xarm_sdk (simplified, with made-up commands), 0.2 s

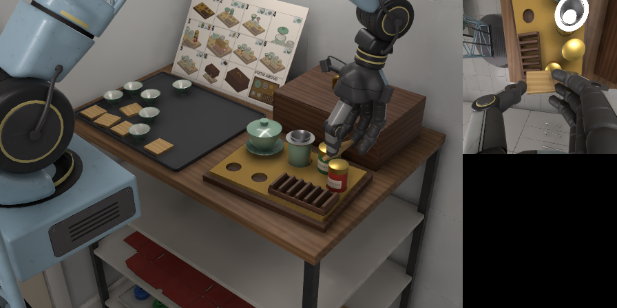R 667 -138 168, -19 10 -98, 98 3 -19, 52, tips 0 -37 176, 30 31 178, 0 39 179, -30 31 178. Base. Camera -197 -745 838, 56 62 -56, 73 -68 -3
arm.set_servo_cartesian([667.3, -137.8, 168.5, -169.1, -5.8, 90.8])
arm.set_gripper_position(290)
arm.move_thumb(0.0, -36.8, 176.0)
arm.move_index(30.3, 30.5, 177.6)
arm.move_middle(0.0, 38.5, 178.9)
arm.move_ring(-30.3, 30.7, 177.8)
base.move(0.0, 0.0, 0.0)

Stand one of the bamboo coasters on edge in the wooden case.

arm.set_servo_cartesian([652.8, -135.8, 171.3, -169.7, 4.1, 93.9])
arm.set_gripper_position(209)
arm.move_thumb(0.0, -31.5, 175.0)
arm.move_index(30.3, 30.2, 177.6)
arm.move_middle(0.0, 31.5, 177.9)
arm.move_ring(-30.3, 31.2, 178.1)
base.move(0.3, 0.0, 0.0)
